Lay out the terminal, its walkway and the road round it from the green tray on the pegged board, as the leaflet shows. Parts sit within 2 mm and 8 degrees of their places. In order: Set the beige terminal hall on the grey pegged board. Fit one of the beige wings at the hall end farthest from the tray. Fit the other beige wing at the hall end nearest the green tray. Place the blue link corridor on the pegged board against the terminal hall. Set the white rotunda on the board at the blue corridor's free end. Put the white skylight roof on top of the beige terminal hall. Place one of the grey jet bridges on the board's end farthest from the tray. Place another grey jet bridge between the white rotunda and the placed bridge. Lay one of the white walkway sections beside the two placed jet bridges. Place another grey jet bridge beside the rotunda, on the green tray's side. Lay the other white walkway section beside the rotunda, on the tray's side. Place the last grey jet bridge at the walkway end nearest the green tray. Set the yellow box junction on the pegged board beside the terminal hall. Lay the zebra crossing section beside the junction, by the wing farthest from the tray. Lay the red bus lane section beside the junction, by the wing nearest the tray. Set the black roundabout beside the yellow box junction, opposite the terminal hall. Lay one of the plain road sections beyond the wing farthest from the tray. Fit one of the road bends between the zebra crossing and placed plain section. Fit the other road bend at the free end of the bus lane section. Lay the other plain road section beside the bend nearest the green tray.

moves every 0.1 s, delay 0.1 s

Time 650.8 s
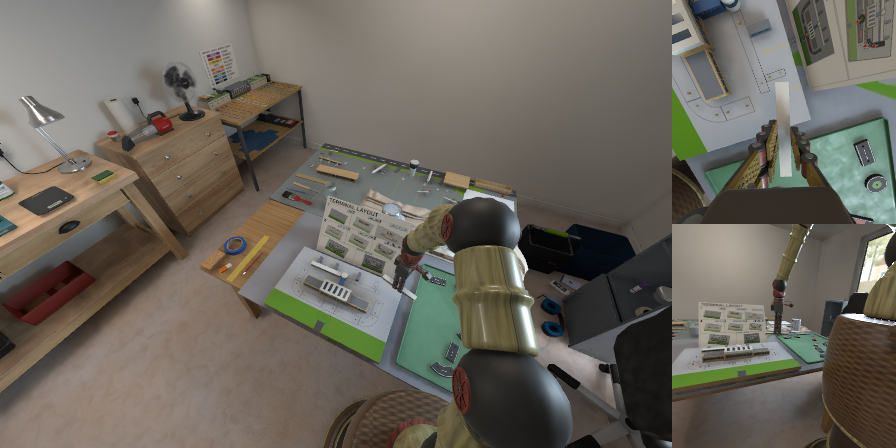C547 R571728371501600500565500576019e564573310

R449498515501486501500
R450500513500487501500
R455505512500491501500
R464510510500496501500
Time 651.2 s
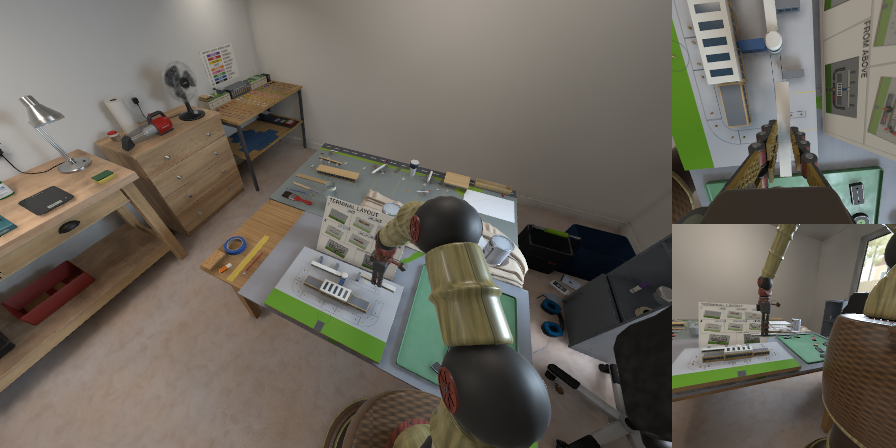C547 R549728377501600500547500588019e552575313

R479518506
R491523503501499501500
R499523500
R501519500
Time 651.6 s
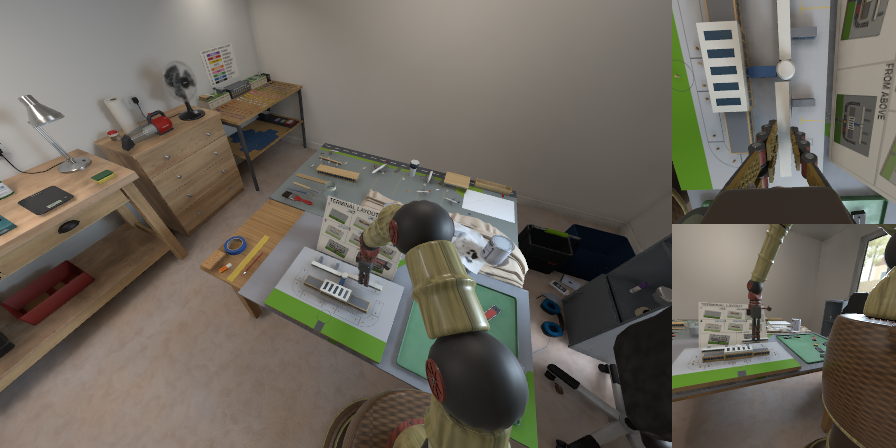C547 R538736380501600499543500590019e546582317

R502510499
R501502499
hold
hold
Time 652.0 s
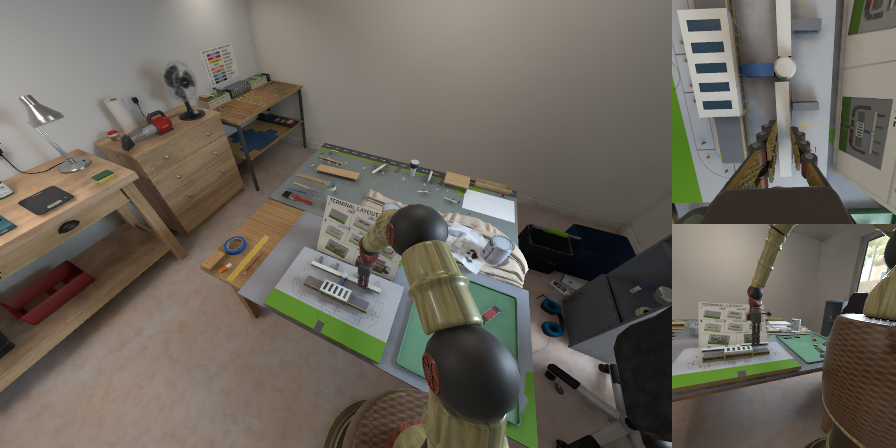C547 R538741380500600500543500590019e545585319

hold
R501499499
hold
hold
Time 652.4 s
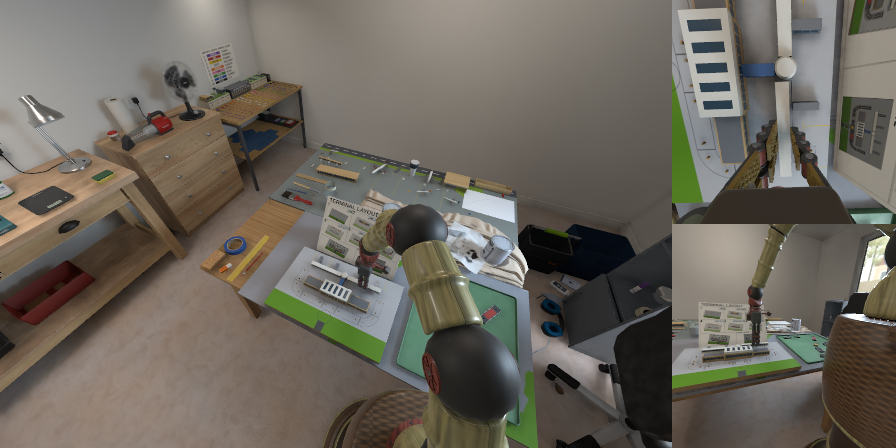C547 R538741380500600500543500590019e545586319

R502498499
R503498498
hold
R501499499
hold
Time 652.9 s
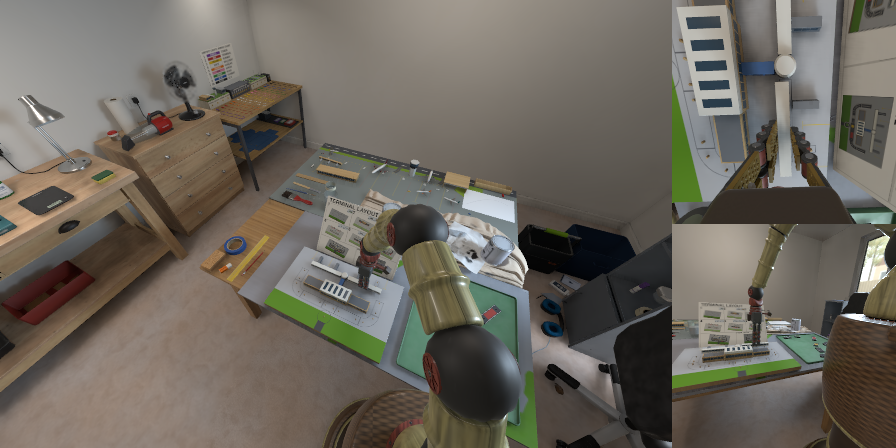C547 R538741380500600500543500590019e546585319

hold
R500498500
R500498502
R499499503500501500500
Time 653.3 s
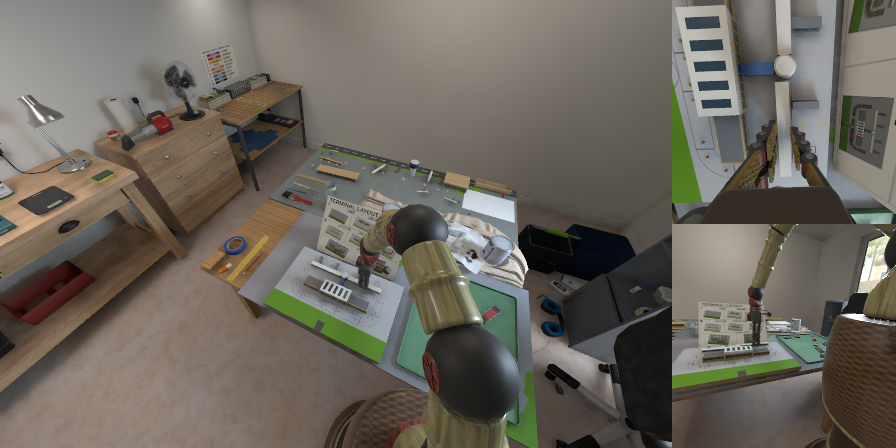C547 R538742380500600500543500590019e546586320

R499500503
R500500502
R500500501
R501501499
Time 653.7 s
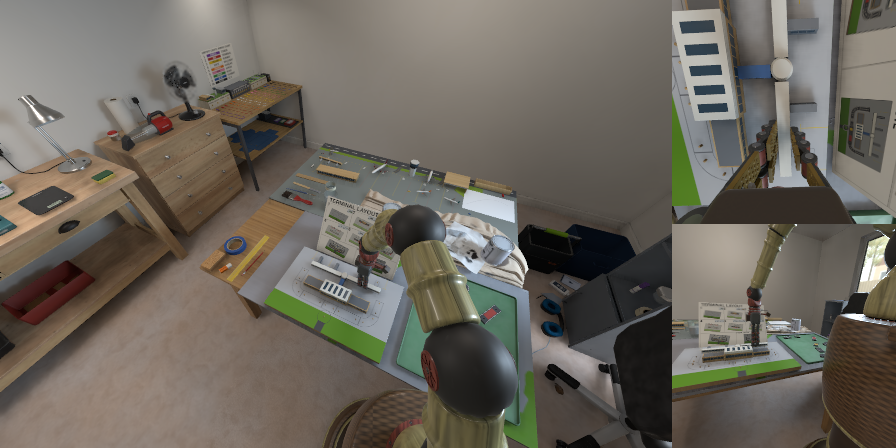C547 R538742382500600500544500590019e545587320

R501501499
R501502499
R500502499
R500502499
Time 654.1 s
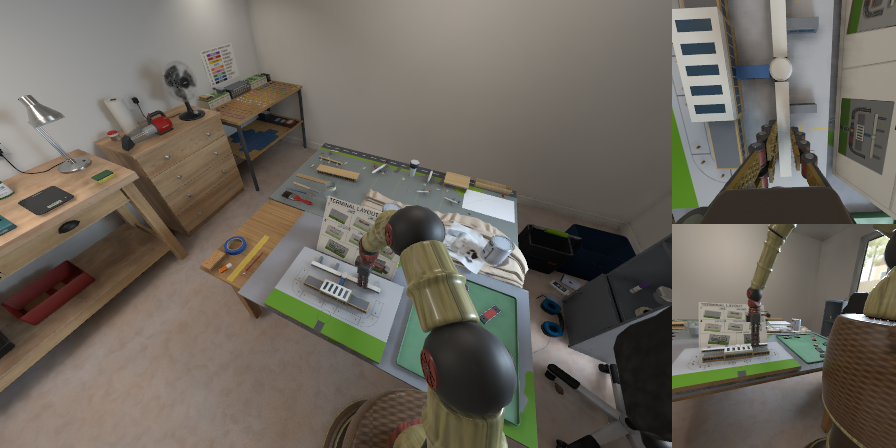C547 R538744382500600500544500590019e545588321

R501502499
R501502499
hold
hold
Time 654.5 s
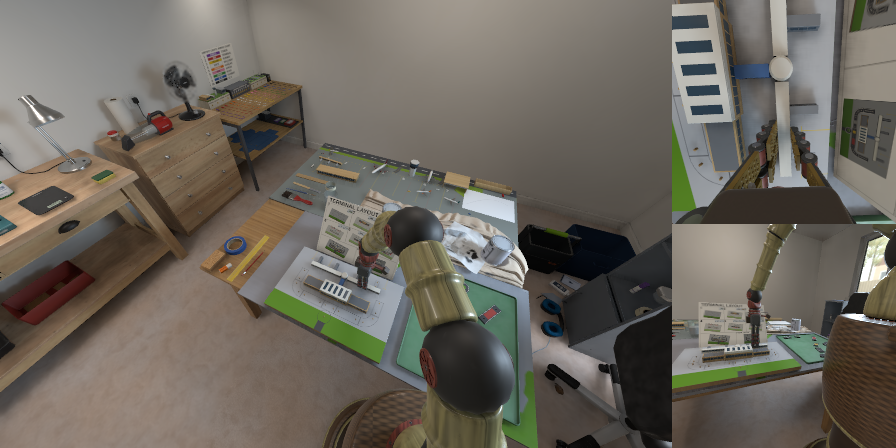C547 R538745382500600500544500590019e545589322

R501498499
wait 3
R501498499500500500510
R501498499500500500509
hold
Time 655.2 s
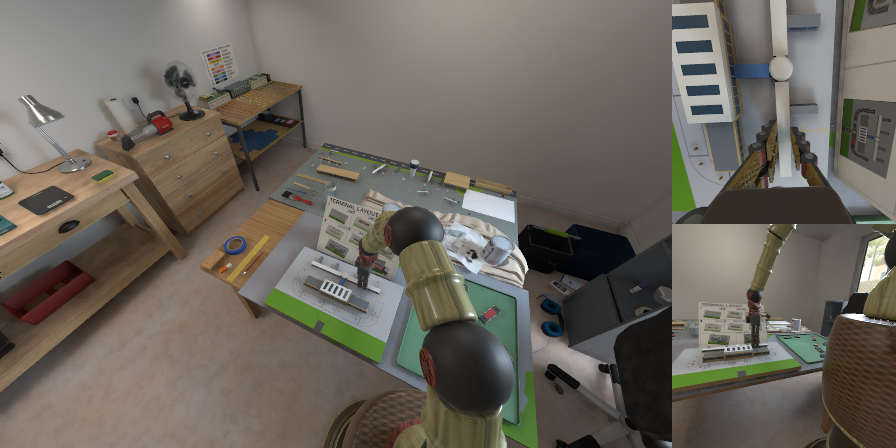C547 R538745382500600500544500590019e545589322

hold
hold
hold
hold
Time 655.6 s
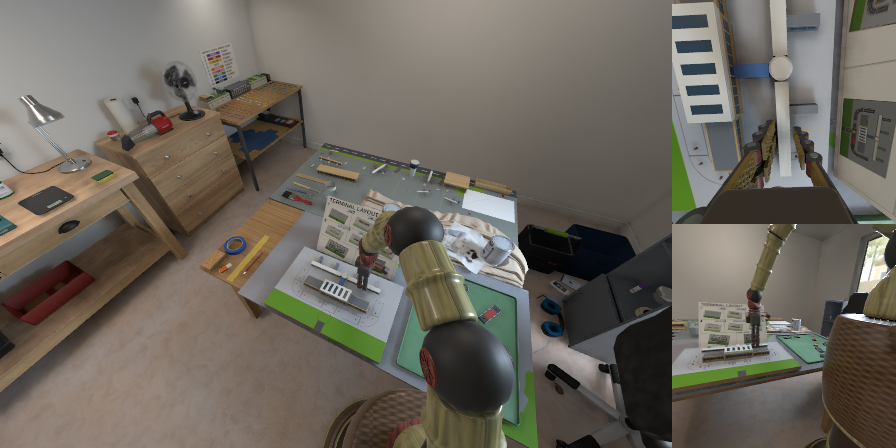C547 R538745382500600500544500590028e545589322

hold
R502490498
R505482496500500500495
R516479489
R528484480
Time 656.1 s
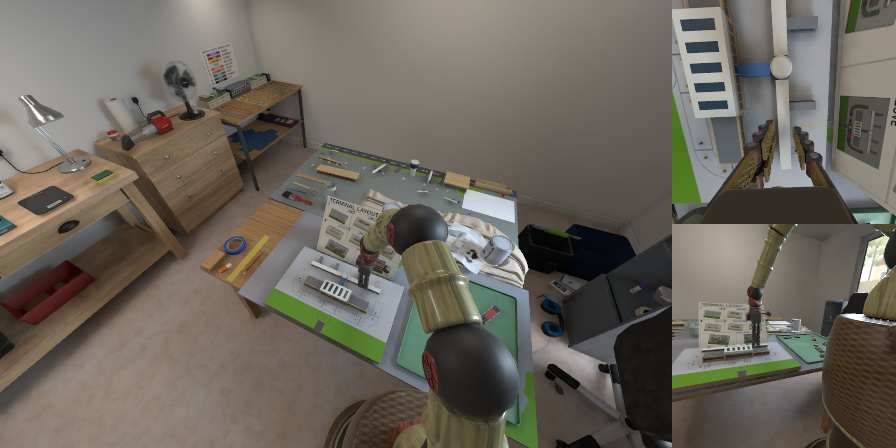C547 R539741381501600500544500590028e546586320

R538490473
R543495470
R545497470500501500500
R545499469
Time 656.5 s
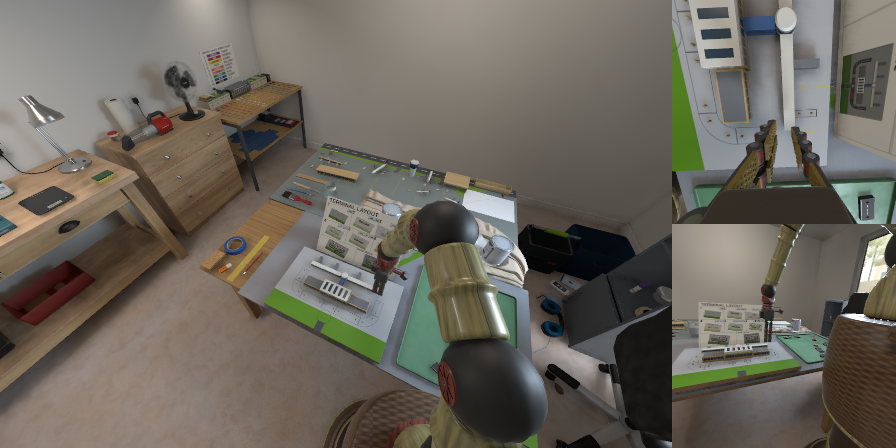C547 R555737370500600500544500590023e554579315

R545499469
R545499469
R546498469
R546498469
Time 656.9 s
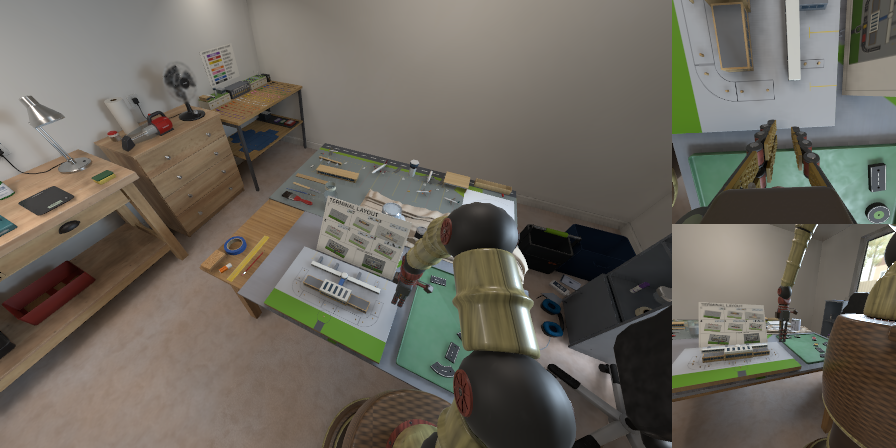C547 R574737358499600501545500589023e566575309

R546499469499501499500
R545499469
R545499469
R545499469500501499500
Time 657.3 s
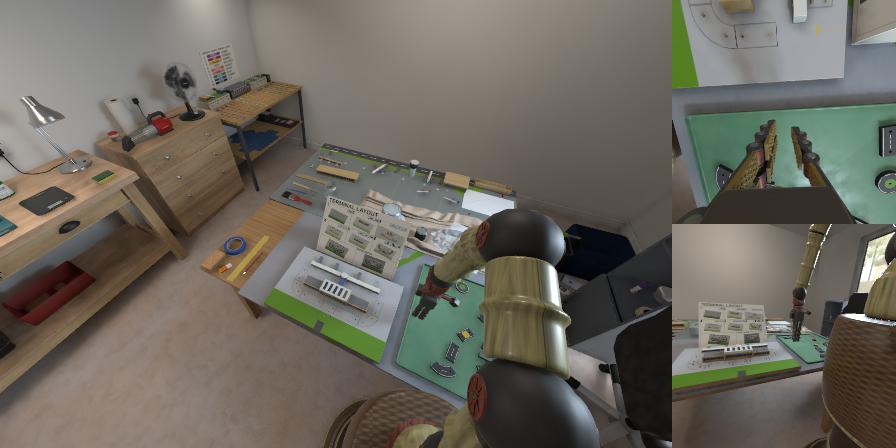C547 R593737345499600500545500589023e578573303

R545499469
R545498469
R545498470
R545499470
